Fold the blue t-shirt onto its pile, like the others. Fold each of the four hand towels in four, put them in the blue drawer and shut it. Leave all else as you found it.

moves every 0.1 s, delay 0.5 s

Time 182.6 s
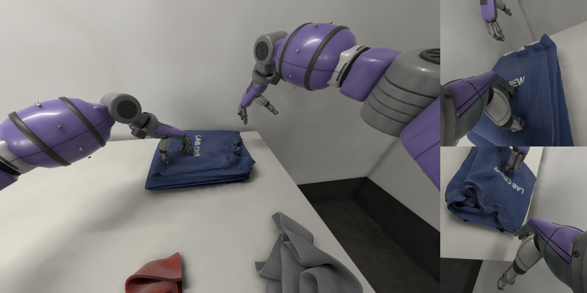C535 R538554379553582522417545533096t515490624i521605625m504605626r487604621e568514301 L464579350500600500427500431057t515488624i521414625m504418625r487421622e405541274 E491534

R481499477493495499500
R477498472491494499500
R477499471491494498500
R478499473492494498500
R477499472491494499500
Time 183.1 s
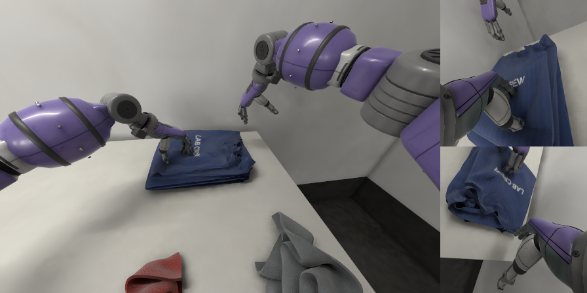C535 R537555379553582521417545533096t515490624i521605625m504605626r487604621e568514301 L464579350500600500427500431057t515488624i521414625m504418625r487421622e405541274 E491534

R477499472491494499500e492494500
R477500472491494498500
R477499471491494498500
R478501473491494498500
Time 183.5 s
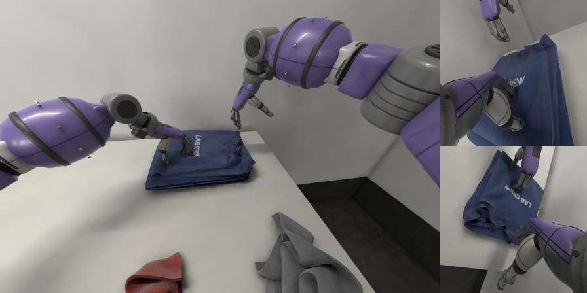C535 R528554367554583516416551520096t515490624i521605625m504605626r487604621e567513301 L464579350500600500427500431057t515488624i521415625m504418625r487421622e405541274 E491534

R484507482494497499500
R488514490
R491517495
R493517496
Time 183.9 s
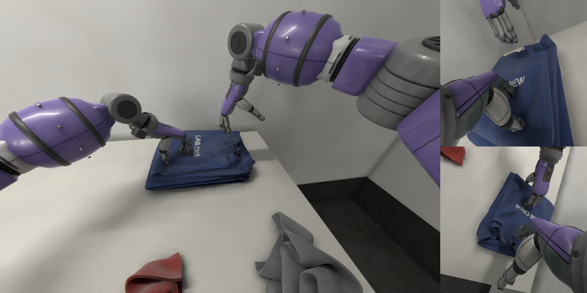C535 R518554354555583511416554505096t515490624i521605625m504605626r487604621e563511301 L464579350500600500427500431057t515488624i521414625m504418625r487421622e405541274 E491534

R495516498
R498514500
R500513500
R501513500
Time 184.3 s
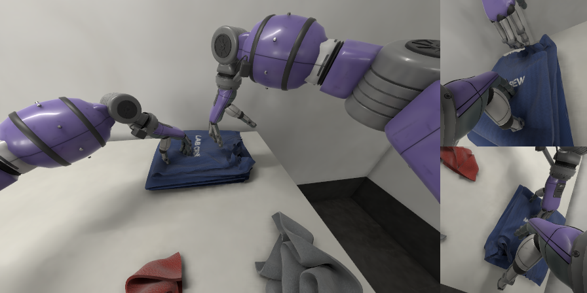C535 R512557347555583507417556498096t515490624i521605625m504605626r487604621e561513302 L464579350500600500427500431057t515488624i521414625m504418625r487421622e405541274 E491534

R500513500e503504500
R501512500e502501500
R505508501
R509503502
